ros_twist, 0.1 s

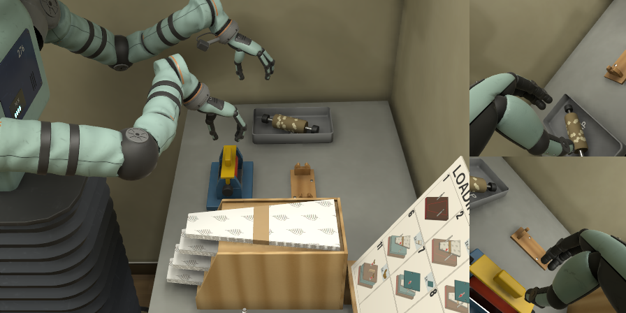R 454 138 169, 3 0 -100, 100 -1 3, 38, tips 12 14 105, 17 65 106, 3 65 106. L 518 338 207, 11 -2 -99, -98 16 -11, 54, tips 12 -6 105, 17 -73 106, 3 -73 105. Base. Camera 566 -916 952, -7 78 -63, 100 4 -6

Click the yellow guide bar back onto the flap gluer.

right_twist: {linear: {x: 0.001, y: -0.061, z: 0.146}, angular: {x: 0.00, y: 0.00, z: 0.00}}
right_gripper: {position: 0.056}
right_thumb: {thumb_x: 0.000, thumb_y: 0.000, thumb_z: 0.000}
right_index: {index_x: 0.000, index_y: 0.000, index_z: 0.000}
right_middle: {middle_x: 0.000, middle_y: 0.000, middle_z: 0.000}
left_twist: {linear: {x: 0.000, y: 0.000, z: 0.000}, angular: {x: 0.00, y: 0.00, z: 0.00}}
left_gripper: {position: 0.054}
left_thumb: {thumb_x: 0.000, thumb_y: 0.000, thumb_z: 0.000}
left_index: {index_x: 0.000, index_y: 0.000, index_z: 0.000}
left_middle: {middle_x: 0.000, middle_y: 0.000, middle_z: 0.000}
cmd_vel: {linear: {x: 0.000, y: 0.000}, angular: {z: 0.00}}
